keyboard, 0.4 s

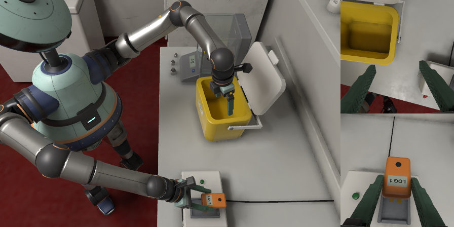R 129 864 268, 78 62 2, 1 1 -100, 49. L 194 702 568, 20 98 8, 36 1 -93, 80. Camera 1030, 0 80 60, 100 0 0

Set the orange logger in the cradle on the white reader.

R> a14 f26 s1 x10
